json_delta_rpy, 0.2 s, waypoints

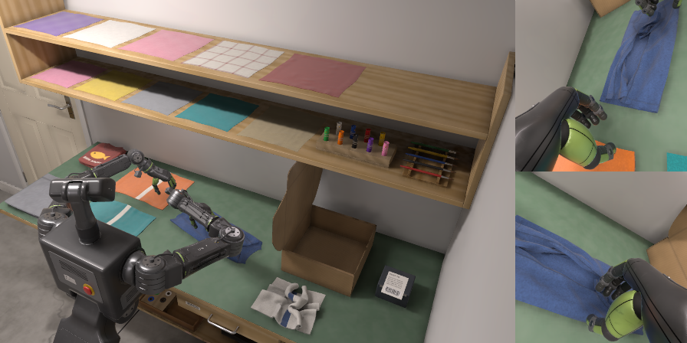R 505 -71 109, -1 -1 -100, 93 -37 0, 37, tips 15 21 124, 21 73 125, 4 73 125, -13 73 121, -28 74 109. L 601 201 112, 0 -1 -100, -56 83 -1, 37, tips 15 -21 124, 21 -72 126, 4 -73 125, -13 -73 121, -28 -75 109. Base. Camera -620 -951 1384, 72 39 -58, 48 -88 0

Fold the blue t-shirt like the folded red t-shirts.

{"right": {"position": {"x": 1.2, "y": 0.4, "z": -0.6}, "rotation": {"roll": 0.0, "pitch": 0.1, "yaw": 0.0}, "thumb": {"thumb_x": 0.0, "thumb_y": -0.6, "thumb_z": 0.0}, "index": {"index_x": 0.1, "index_y": 0.3, "index_z": 0.0}, "middle": {"middle_x": 0.5, "middle_y": 0.6, "middle_z": 0.0}, "ring": {"ring_x": 0.0, "ring_y": -0.8, "ring_z": 0.7}, "little": {"little_x": -0.1, "little_y": 0.1, "little_z": 0.1}}, "left": {"position": {"x": 1.1, "y": 0.2, "z": -0.9}, "rotation": {"roll": 0.0, "pitch": 0.1, "yaw": 0.0}, "thumb": {"thumb_x": 0.1, "thumb_y": 0.0, "thumb_z": 0.4}, "index": {"index_x": 0.0, "index_y": -0.1, "index_z": 0.0}, "middle": {"middle_x": 0.0, "middle_y": -0.1, "middle_z": 0.0}, "ring": {"ring_x": 0.0, "ring_y": -0.1, "ring_z": 0.0}, "little": {"little_x": 0.1, "little_y": 0.2, "little_z": -0.1}}, "base": {"forward": 7.4, "left": 26.0, "turn_left": -4.1}}
